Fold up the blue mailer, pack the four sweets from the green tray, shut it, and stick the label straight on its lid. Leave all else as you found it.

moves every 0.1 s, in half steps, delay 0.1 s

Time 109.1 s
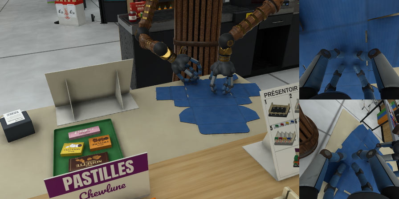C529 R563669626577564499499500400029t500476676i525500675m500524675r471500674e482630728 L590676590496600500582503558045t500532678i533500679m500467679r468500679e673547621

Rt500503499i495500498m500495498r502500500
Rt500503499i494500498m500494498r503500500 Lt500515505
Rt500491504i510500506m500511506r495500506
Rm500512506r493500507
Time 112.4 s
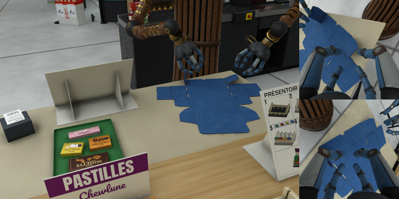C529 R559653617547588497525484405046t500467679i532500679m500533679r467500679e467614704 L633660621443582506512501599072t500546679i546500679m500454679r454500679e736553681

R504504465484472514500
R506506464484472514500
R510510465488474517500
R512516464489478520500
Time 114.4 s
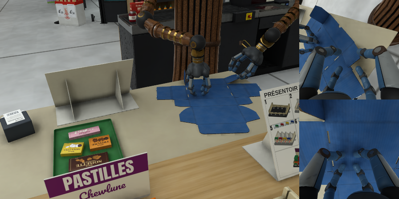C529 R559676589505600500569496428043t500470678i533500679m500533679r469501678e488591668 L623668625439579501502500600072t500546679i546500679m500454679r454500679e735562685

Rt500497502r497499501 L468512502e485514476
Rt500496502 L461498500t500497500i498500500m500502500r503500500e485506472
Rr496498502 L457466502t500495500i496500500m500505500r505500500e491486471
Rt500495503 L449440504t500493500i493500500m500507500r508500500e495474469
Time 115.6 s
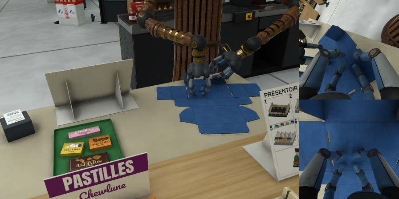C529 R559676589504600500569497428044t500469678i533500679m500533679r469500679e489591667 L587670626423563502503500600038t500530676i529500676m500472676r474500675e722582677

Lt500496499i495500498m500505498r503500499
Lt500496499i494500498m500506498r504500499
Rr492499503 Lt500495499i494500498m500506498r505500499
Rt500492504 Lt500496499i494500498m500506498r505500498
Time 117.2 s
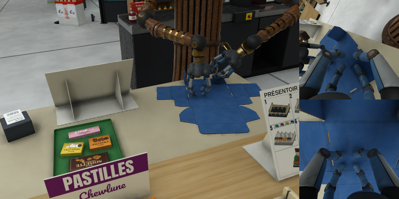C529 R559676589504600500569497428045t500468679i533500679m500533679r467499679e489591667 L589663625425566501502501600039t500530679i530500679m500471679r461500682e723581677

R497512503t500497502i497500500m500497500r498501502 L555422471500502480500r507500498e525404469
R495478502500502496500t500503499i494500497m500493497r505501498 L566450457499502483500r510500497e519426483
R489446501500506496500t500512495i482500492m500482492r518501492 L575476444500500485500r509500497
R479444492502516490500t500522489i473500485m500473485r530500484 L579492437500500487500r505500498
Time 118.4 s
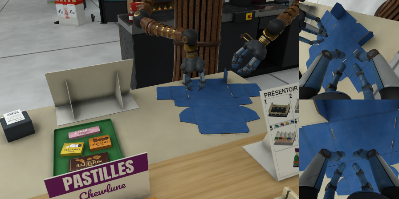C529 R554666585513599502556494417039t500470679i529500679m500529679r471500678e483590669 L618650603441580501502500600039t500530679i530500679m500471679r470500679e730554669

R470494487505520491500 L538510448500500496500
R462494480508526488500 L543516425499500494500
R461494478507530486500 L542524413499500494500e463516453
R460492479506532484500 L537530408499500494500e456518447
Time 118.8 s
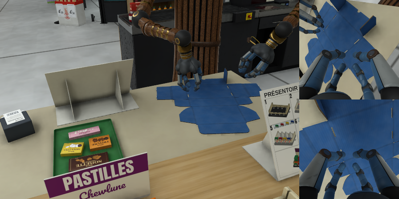C529 R548665582521598504541495409039t500470679i529500679m500529679r471500678e481591670 L626653590443582501503500600039t500530679i530500679m500471679r470500679e727556667

R457490478506534484500 L533534408498500492500e451522445
R457492478507534486500 L526544411498500492500e440530442
R460492479507532486500 L516548420498498492500e437530443
R457494478506530484500 L509532452e457518463
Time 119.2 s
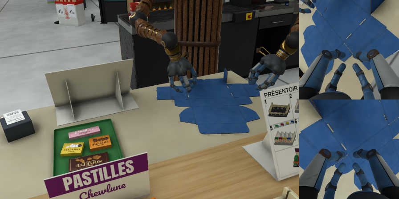C529 R540664577531595502519496402039t500470679i529500679m500529679r471500678e478592672 L632661572446584502503499600039t500530679i530500679m500471679r470500679e717561655

R452496478505528482500
R437510474503518477500
R428524473501508473500 L500496504
R452518482501504482500 L499498503499500498500
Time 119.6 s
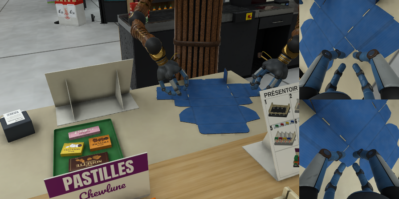C529 R527665570547588499499500400039t500470679i530500679m500529679r471500678e476592674 L634665566448585501502500600039t500530679i530500679m500471679r470500679e713563651

R484506494 L498500501
hold
hold
hold
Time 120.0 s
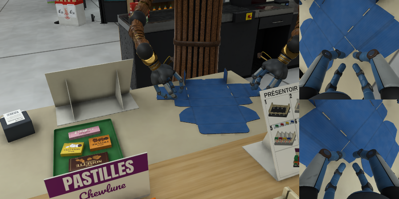C529 R524667568552586499498500400039t500470679i530500679m500529679r471500679e477591672 L633666565448586501502500600039t500530679i530500679m500471679r470500679e712563651

hold
R495498504
R495498504 L496496502
hold
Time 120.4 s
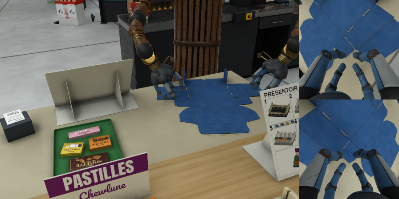C529 R523666568551586499497500400039t500470679i530500679m500529679r471500679e476591673 L633666566449586501502500600039t500530679i530500679m500471679r470500679e712563651

hold
hold
R502522505 L500514504
R505542506 L502528504
R504540505 L499532503
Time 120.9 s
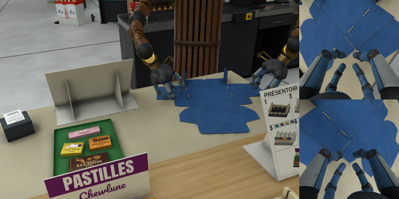C529 R523668568551586499498500400039t500470679i530500679m500529679r471500679e477591673 L633667566449586501502500600039t500530679i530500679m500471679r470500679e712564651

R502524504498500501500 L498528501
R500512504 L496524502
R500502504 L497518503
R506500504r497500502
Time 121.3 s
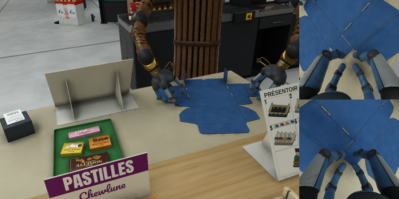C529 R524675568551586499498500400039t500470679i530500679m500529679r473500677e480593672 L633674565448586501502500600039t500530679i530500679m500471679r470500679e710568651

R513498505r496500502 L497502503
R517498503 Lr497500502
R517500503r496500502 Lr496500502
R525500502r495500502 L496500502r495500502
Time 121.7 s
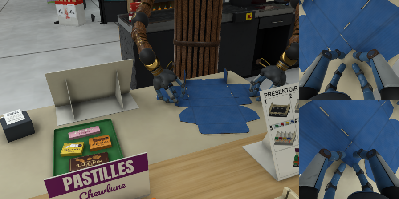C529 R526675569551586498498500400039t500470679i530500679m500529679r472500678e481593672 L633675566449586501502500600039t500530679i530500679m500471679r473500677e709569651

R534500502e516494486
R541500503 Lr494500503
R538500502r495500503 Lr493500503
R524500504r495500502
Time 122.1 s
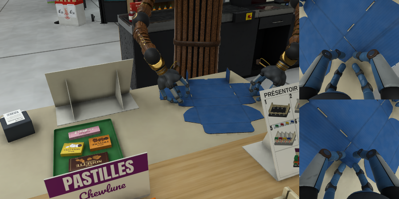C529 R533674568551586498498500400039t500470679i530500679m500529679r471500678e482593671 L633675566449586501502500600039t500530679i530500679m500471679r473500677e709569651

Lr492500503
R502502504r495500502
Lr491500504
L495502504
L491500509r491499504
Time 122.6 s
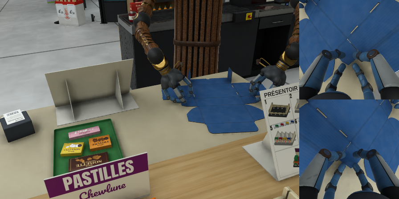C529 R536674568551586498498500400039t500470679i530500679m500529679r471500679e483593671 L633675566449586501502500600039t500530679i530500679m500471679r472500678e709569651

L487500515500498500500r491499504e499498498
L483502516500496500500r491501503e500500500
L483500516501496502500e500500500
R508502503499496498500 L481500511r491503503e495504498
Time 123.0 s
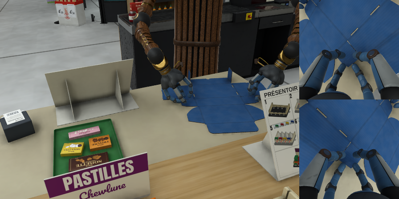C529 R536674568551586498498500400039t500470679i530500679m500529679r470500679e483593671 L632674567449586500501500600039t500530679i530500679m500471679r471497679e710568651

R513500500499494498500 L481500506r492504503
R513494500501496497500 L483498506501500502500r494505503
R511490504r498502502 L485494507r497505502
R506488504r501503501 L487490506r500506501
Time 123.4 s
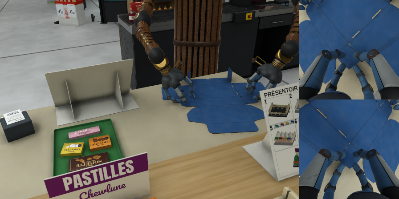C529 R537673568551586500500500400039t500470679i530500679m500529679r465498680e485592670 L629673568450586499499501600039t500530679i530500679m500471679r464497680e711566651

R506484504499498498500r504503500 L490486507r502506500
R509478505499500503500r507502498 L489478505499500498500r506504499
R511472506499500507500r510501497 L486472504499500494500r509501498
R515472504501500511500r512501496 L482470504499500489500r512500497
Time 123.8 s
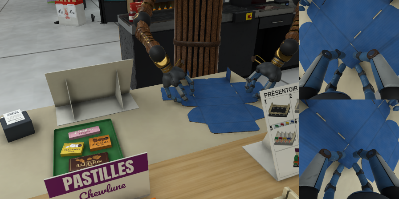C529 R538670568549587500500500400039t500470679i530500679m500529679r461501683e483592670 L628670568450587499499500600039t500530679i530500679m500471679r459503683e712564651

R519472502500500513500r513500495 L477472504500500487500r514499495e482454466
R525472502500500515500r515500494 L472472502501500484500r516499494
R532474503501500517500r516500493 L466472502501500482500r518498493
R537478503500498520500r516500493 L460476503500502480500r519498493
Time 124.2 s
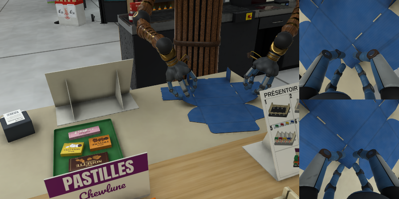C529 R540665568539592500500500400039t500470679i530500679m500529679r463500682e483590668 L626665568461592499499500600039t500530679i530500679m500471679r460503682e710553645

R541482503499498522500r516500493e529472471 L455482503501502478500r520498493
R544488504499500522500r515501495e534472469 L452486502501500478500r520498493
R541492503501500522500 L452492502502502479500r518497493
R526500504501500513500r504501500 L466500502501502488500r513497495
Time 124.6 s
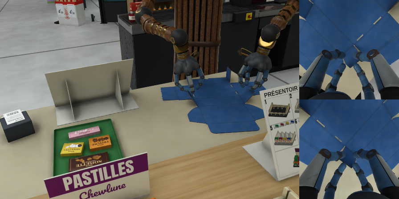C529 R547659568521598499501499400039t500470679i530500679m500529679r477499674e487584663 L621660568479598499499501600039t500530679i530500679m500471679r471502678e700541634

Rr497501503 Lr504497500
Rr493502505 Lr496497504
R502504504499500498500r490502507 Lr493497506
Rr488502507 Lr490497507
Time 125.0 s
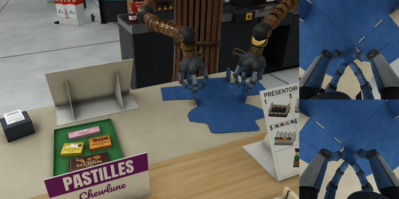C529 R549659568515599500501500400039t500470679i530500679m500529679r483499673e490582661 L617659568485599500499500600039t500529679i530500679m500471679r485501671e695538630

Rr486502507 L496506502r487497508
Rr486503507 Lr484497509
Rr488503506 Lr482497509
Rr492503504 Lr480496509
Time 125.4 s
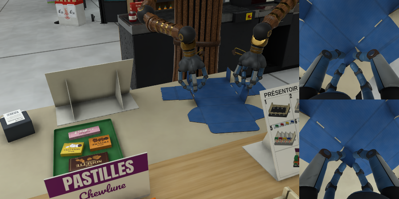C529 R549658568515599500500500400039t500471679i530500679m500529679r471499678e490582661 L617659569485599500499500600039t500529679i530500679m500471679r482501673e695538631

Rr499503501 Lr480496509
Rr505502499 Lr483496508
Rr510502497 Lr490495505
Rr513502496 Lr502495500
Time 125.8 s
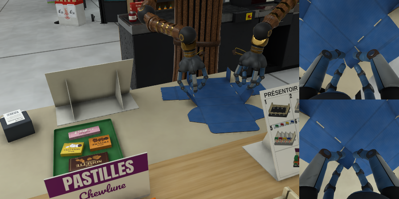C529 R549659568514599500501500400039t500470679i530500679m500529679r457500684e491582661 L617659569486599500499500600039t500529679i530500679m500471679r457501683e695538630

Rr516503495 Lr511496498
Rr517503494 Lr517496496
Rr516503494 Lr521496494
Rr514503495 Lr523497492
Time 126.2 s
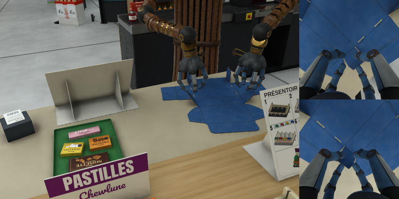C529 R549659568514599500500500400039t500470679i530500679m500529679r462499682e490582661 L617660568486599500499500600039t500530679i530500679m500471679r450500685e694538630

Rr510503497 Lr524497492
Rr504503500 Lr523497492
Rr499503502 Lr520497493
Rr495504504
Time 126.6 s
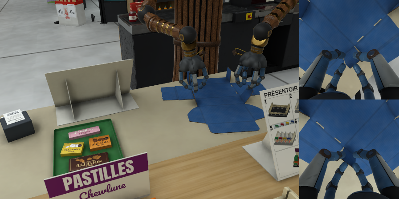C529 R549659568514599500501500400039t500470679i530500679m500529679r481500674e491582661 L618659568486599500499500600039t500530679i530500679m500471679r470499678e694538630

Rr491504505
Rr489504506 Lr496498504
Rr488504506 Lr492498506
Rr489504506 Lr489498507
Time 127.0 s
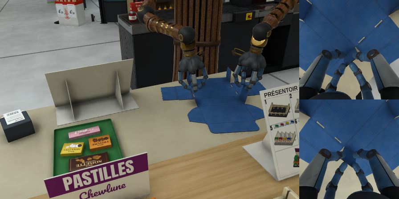C529 R549659568515599500500500400039t500471679i530500679m500529679r478500675e490582661 L616659568485599500499500600039t500530679i530500679m500471679r485499671e694538630

Rr491504505 Lr486498508
R501504502500500491500t500494500i506500500m500506500r489504503 L501502502499500507500t500506500i505500500m500495500r478499509
R492494502501500478500t500489500i511500500m500511500r486504500 L511494499500500520500t500511500i511500500m500489500r468499509
R482486499499498470500t500485500i515500500m500515500r484504498 L517488499501500530500t500515500i515500500m500485500r462498506e555536543
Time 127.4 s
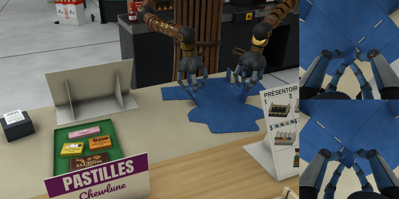C529 R549658568516599500500500400042t500469679i531500679m500531679r462500682e490582661 L617658568483599500499500600042t500531679i530500679m500470679r479500674e696539631

R475480498498500466500r489500497 L522484499500500533500m500488500r473499501
R468486502499500465500r499497498 L529486500497500532500r495501499
R460506503500500467500r505497499 L537504503499500531500r507502498
R452526502499500470500r505498500 L546524503499500531500r510502499
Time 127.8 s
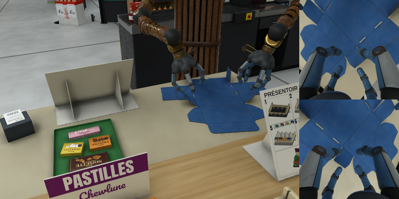C529 R545656567539592500501500400070t500455679i545500679m500545679r449502679e483587666 L621656567462592500499500600070t500545679i545500679m500455679r444498680e709547642

R446540503499500470500r503499500 L553538500500500533500r506501499
R455532503500500476500 L542534501500500524500
R479514503 L519516502499500512500
L502502504e494504496
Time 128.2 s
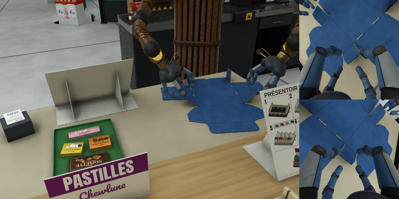C529 R535662567558581500501500400072t500454679i545500679m500545679r454500679e481591670 L631662567442582500500500600072t500546679i545500679m500454679r454500679e715565655

L498498505e493496490
hold
R503514503501500497500 L494512505501498502500
R508538498499496494500 L487538510500496504500
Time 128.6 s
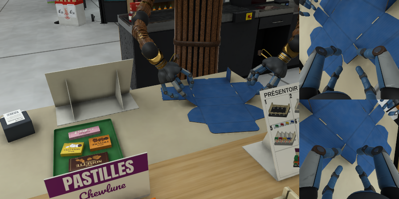C529 R535662567559581500501500400072t500454679i545500679m500545679r454500679e481591670 L631663568441581499500501600072t500546679i545500679m500454679r454500679e715566656

R522544499499496494500 L475544512500496504500
R536524501 L461524507
R544490504t500505500i495500500m500495500r505500500 L453488504500498500500t500495500i495500500m500505500r505500500e484494479
R547450507e498494496 L449452504m500501500e493472475
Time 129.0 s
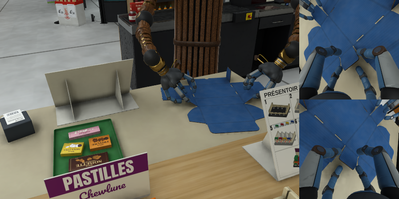C529 R540670566562579502503500400072t500454679i545500679m500545679r454500679e488591667 L626670569439579499498500600072t500546679i545500679m500454679r454500679e713572656

R554438508499500498500t500509500i490500500m500490500r510500500e499490494 L442438502499500503500t500490500i490500500r510500500e491474476
R564452506500500491500t500512500i488500500m500488500r501500500e517494490 L430450501499500507500t500488500i488500500m500498500r501500500e481494478
R578482506500500487500t500502499i496500498m500496498r505500498 L422480498500500513500t500498499i496500498m500507498r505500498e469524481
R581510505501500482500t500508495i485500492m500485492r519500492 L420510497500500520500t500493495i487500493m500520493r517500493e457554489
